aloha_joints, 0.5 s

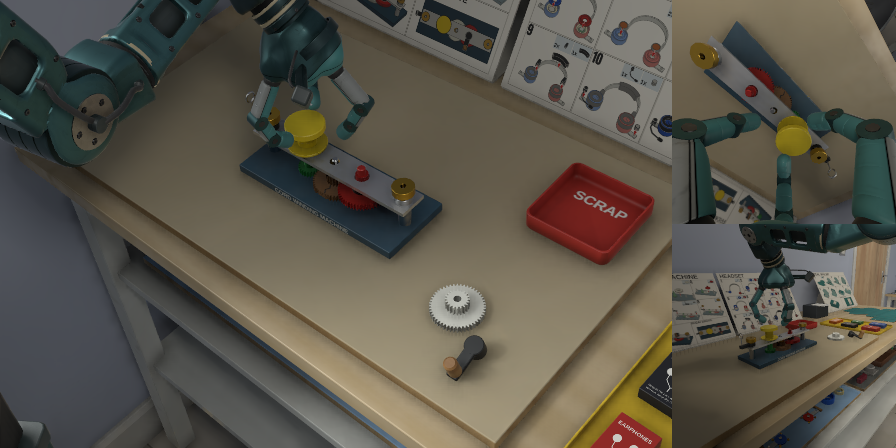R joints 24 18 83 -41 -94 -100, 432 -236 121, 2 -3 -100, 32 95 -2, 60, tips 0 -38 144, 33 19 144, -33 19 144. Torso joints 811. Base. Camera -441 -454 894, 67 16 -72, 13 -99 -9
[0.414, 0.321, 1.449, -0.716, -1.645, -1.748, 0.41, 0.000, -0.038, 0.144, 0.033, 0.019, 0.144, -0.033, 0.019, 0.144, 0.811, 0.000, 0.000, 0.000]

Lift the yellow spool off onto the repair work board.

[0.361, 0.364, 1.365, -0.701, -1.614, -1.761, 0.40, 0.000, -0.038, 0.144, 0.033, 0.020, 0.145, -0.033, 0.020, 0.144, 0.811, 0.000, 0.000, 0.000]
